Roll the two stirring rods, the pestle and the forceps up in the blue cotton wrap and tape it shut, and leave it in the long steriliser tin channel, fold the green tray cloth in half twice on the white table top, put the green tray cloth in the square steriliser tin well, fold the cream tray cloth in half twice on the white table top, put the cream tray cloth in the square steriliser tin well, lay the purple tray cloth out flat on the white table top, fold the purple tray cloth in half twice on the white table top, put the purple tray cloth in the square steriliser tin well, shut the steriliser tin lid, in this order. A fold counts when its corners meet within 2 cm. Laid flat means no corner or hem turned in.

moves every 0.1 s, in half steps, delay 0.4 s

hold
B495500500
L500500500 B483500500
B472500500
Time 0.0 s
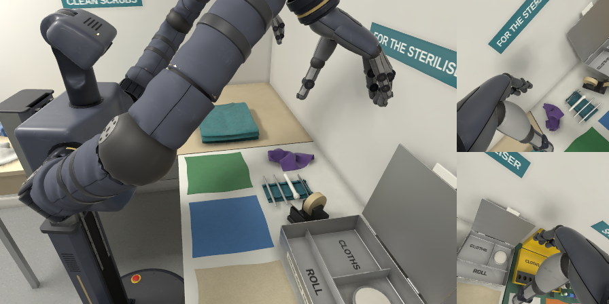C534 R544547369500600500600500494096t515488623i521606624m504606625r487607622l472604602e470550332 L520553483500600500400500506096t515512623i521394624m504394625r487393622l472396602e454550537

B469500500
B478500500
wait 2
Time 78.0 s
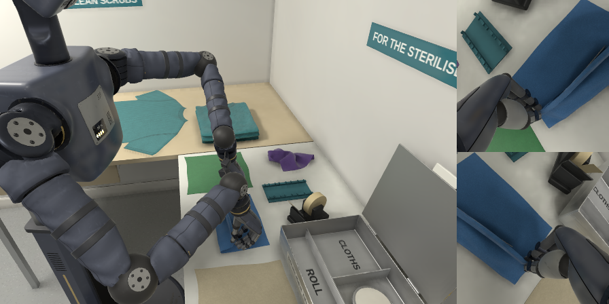C534 R503678404461591487587541528000t515540626i521551626m503548626r488547622l472549610e452630339 L493678456453588498412453497000t514461625i521449626m504451625r487453622l473451609e475585525

R506504501502500498500 L504504502501500492500
R504504500502500498500 L504504500499500492500
R504502500 L504504502499500494500
R504502500500500498500 L504504502501500494500
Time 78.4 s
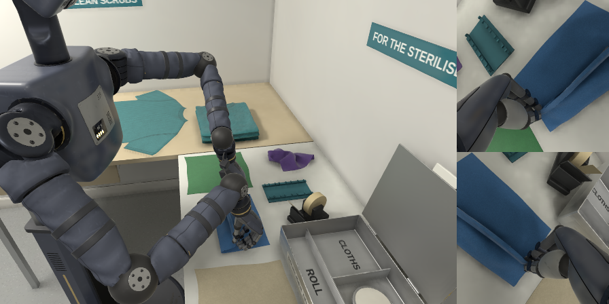C534 R504679404462592487587540528000t515540626i521551626m503548626r488547622l472549610e452630339 L494679456457590499410457497000t514461625i521449626m504451625r487453622l473451609e474586525

R504500502
R502500500500500498500
hold
hold
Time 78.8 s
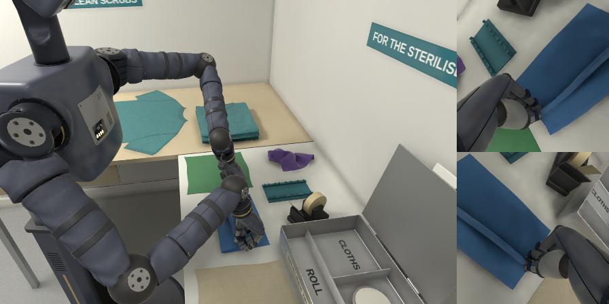C534 R505680404463592488588538529000t515540626i521551626m503548626r488547622l472549610e451630339 L496680456462592499408462497000t514461625i521449626m504451625r487453622l473451609e474587525

hold
hold
hold
hold
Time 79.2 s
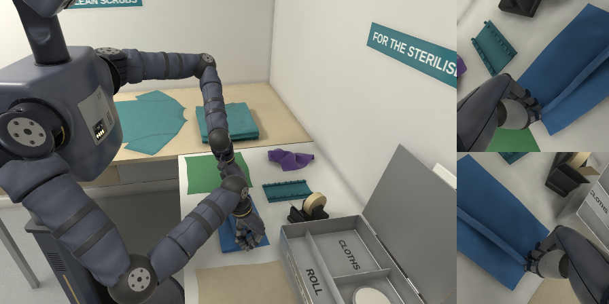C534 R506680404465593488588537529000t515540626i521551626m503548626r488547622l472549610e451630339 L496680456463593499407463497000t514461625i521449626m504451625r487453622l473451609e474587525

hold
hold
hold
hold
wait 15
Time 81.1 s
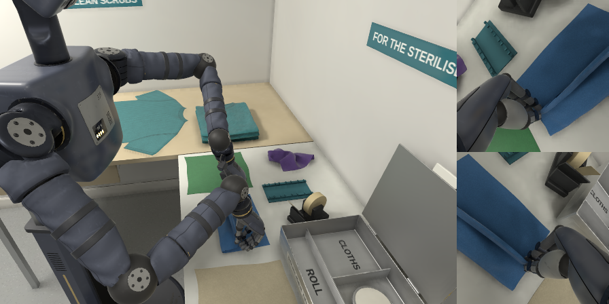C534 R505680404465593488588537529000t515540626i521551626m503548626r488547622l472549610e451630339 L496680456463593499407463497000t514461625i521449626m504451625r487453622l473451609e474587525

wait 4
R502504500 L502504500
R502508502502500498500 L504508502500500498500
R502510502502500496500 L504508502500500496500
R504510500 L504508502500500496500
R502510500502500498500 L504508502
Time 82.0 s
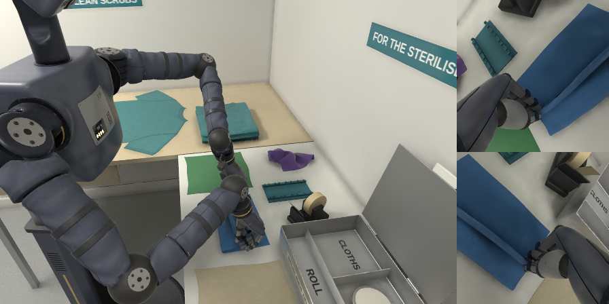C534 R506680404465593488588537529000t515540626i521551626m503548626r488547622l472549610e451630339 L496680456463593499407463497000t514461625i521449626m504451625r487453622l473451609e474587525

R502508500502500498500 L504508502500500498500e504498496
R502504500
L502500500500500498500
hold
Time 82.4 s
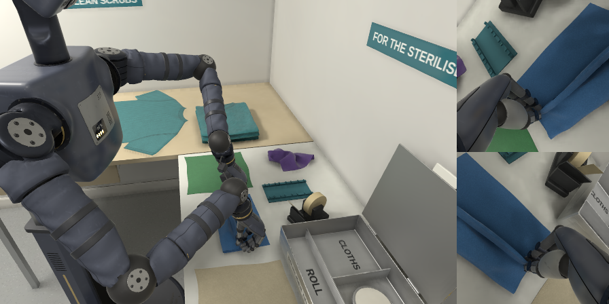C534 R506682404466594489589535529000t515540626i521551626m503548626r488547622l472549610e451631339 L497682456465594499406465497000t514461625i521449626m504451625r487453622l473451609e474588525

hold
hold
hold
Rm501496498
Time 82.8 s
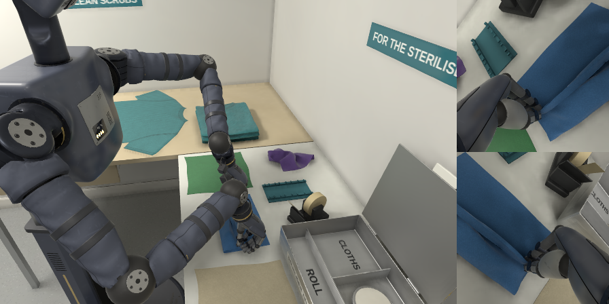C534 R507683404467594490589534529000t515540626i521551626m503548626r488547622l472549610e450631339 L498683457466594499406466497000t514461625i521449626m504451625r487453622l473451609e474588525

Rt501511497i499495498m501500499r500503500l500503500 Lt501492497i499504498m500500499r500497500l499497501
Rt500501498i500504500m501507499r499510501l499509500 Lt501500499i500496500m500493500r500489501l499491501
Rt500493498i500507499m500512500r500514500l499513501 Lt501507499i500488501m500488500r500486500l499486500
Rt500490498i500511499m500513499l500510500 Lt501509499i500490499m500488500l500488500
Rt500490499r501507499l500507499 Lt500508500r500493499
Rt500495500i500505500m500503500l501504499 Li500498499l501496500
Rt500499500
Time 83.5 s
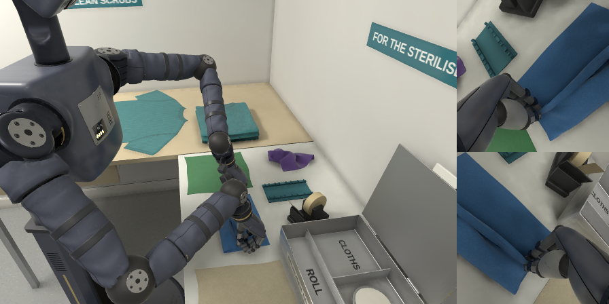C534 R507683404467594490589534529000t515540626i521553626m504551626r487551622l472552609e450631339 L497683457466594499406466497000t514460625i521447626m504449625r487450622l472448610e474588525

hold
hold
R502486498501500494500 L502486502502500496500
R504472498503500490500 L503470506501500490500
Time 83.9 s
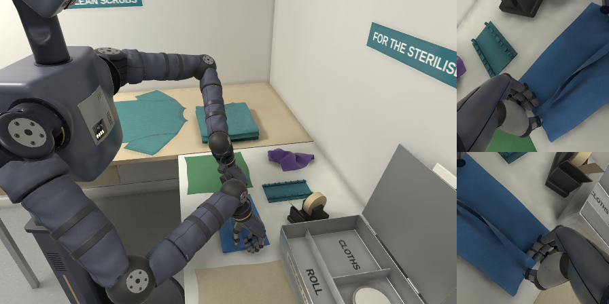C534 R507683404467594490589534529017t515531624i521563625m504563625r488562622l472564609e450631339 L497683457466594499406466497016t515469624i521438625m504438625r487438621l472436609e474588525

R500462504505502485500 L498458516501500486500
R493458513504504481500 L493454531501502486500
R479466530506504479500 L485458554500504484500
R469478545507506475500 L475466573500506484500e439474571
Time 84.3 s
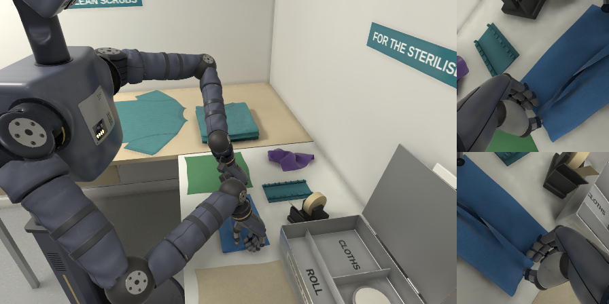C534 R507681404470595490590531529016t515531624i521563625m504562625r488563621l472565609e450631338 L498681457468595499405468497017t515469624i521438625m504437625r487437621l473435609e474587525

R463484554507508473500 L470470579499508486500
R463484554507508473500 L470468579499508486500
R463486552505508475500 L470470581501506486500
R463486550505508475500 L472472579501506486500
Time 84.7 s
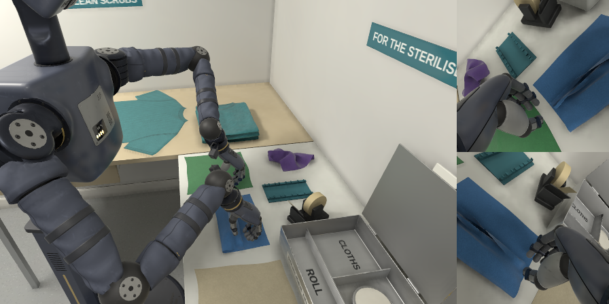C534 R505673409484599495595517528016t515531624i521563625m504562625r488563621l472565609e448632336 L496672466480598500402480499017t515469624i521438625m504437625r487437621l473435609e468583534

R467488548505506475500e481520528 L473472573501508486500
R470490543506506477500e485516526 L477474567501506488500
R477492533504506483500 L481482552499504492500
R486494522503504490500 L487490533499502494500
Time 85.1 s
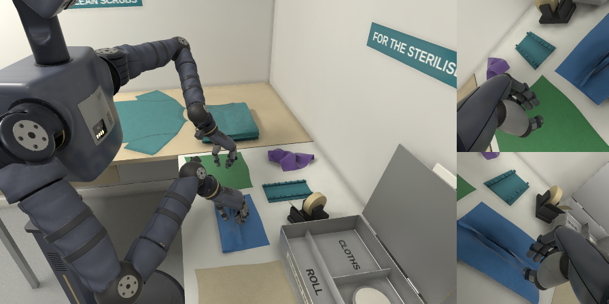C534 R498670421504600500598496522016t515531624i521563625m504562625r488563621l472565609e442638341 L490665484491600500400491504017t515469624i521438625m504437625r487437621l473435609e448578551

R495498509 L495494515
L500498504
hold
R500500500
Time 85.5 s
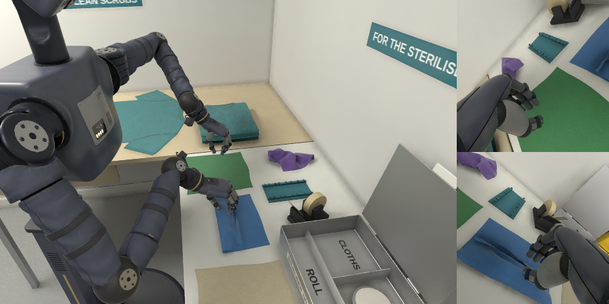C534 R493668430519598503597480517016t515531624i521563625m504562625r488563621l472565609e439642347 L486660497499600500400499508017t515469624i521438625m504437625r487437621l473435609e425576561

Rt500495501i500505501m500505500r500505500l500505500
R498506500500500502500t500487501i500513501m500513500r500513500l500512500
R498512500499500506500t500483500i500517500m500515500r500513500l500515500
R498516500499500508500m500513500r500512500l500513500
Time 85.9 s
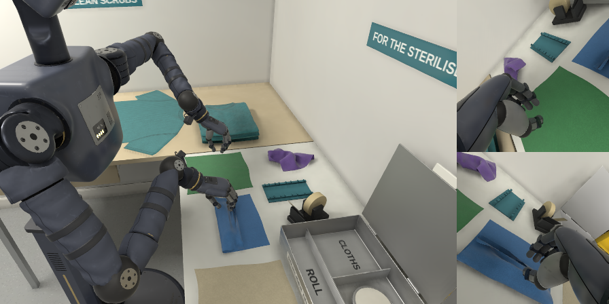C534 R493667430520598503596480517016t515531624i521563625m504562625r488563621l472565609e438643348 L486660498500600500400500508017t515469624i521438625m504437625r487437621l473435609e421576561

R498514502499500508500r500507500
R498514502499500508500
R498514500499500508500
R498514500499500510500
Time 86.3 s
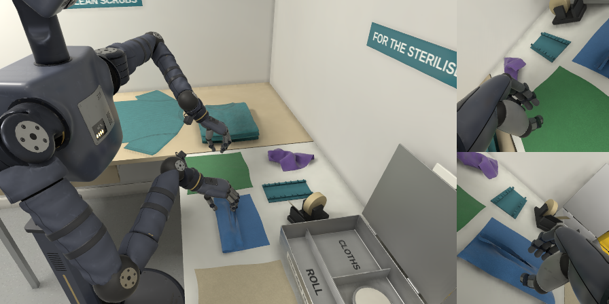C534 R492669430517598503597483517043t515518625i521576626m504576626r488575622l472578609e438643348 L486660499500600500400500508017t515469624i521438625m504437625r487437621l473435609e421576561

R498514502499500510500
R498516502499500508500
R498518500499500506500
R498518500499500506500
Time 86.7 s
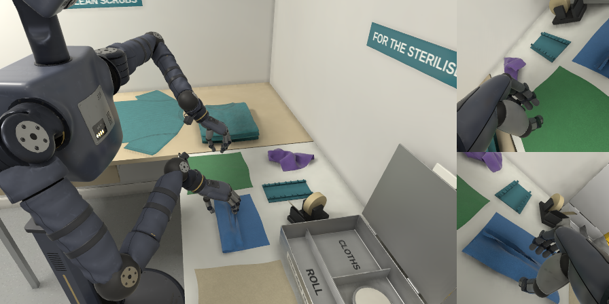C534 R491673431511599502598489517052t515514624i521580625m504580626r488580622l472583609e438643349 L486660499500600500400500508017t515469624i521438625m504437625r487437621l473435609e421576561

R498520500
R500520500
R500518500
R500518500
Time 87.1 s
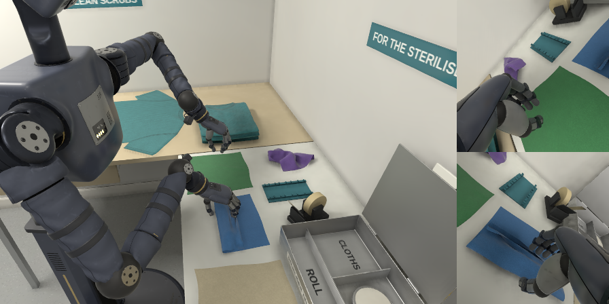C534 R491676431505600501598495517052t515513624i521580625m504580626r488580622l472583609e438643350 L486660499500600500400500508017t515469624i521438625m504437625r487437621l473435609e421576561

R500518498
R500518498
R500516500
R498510500
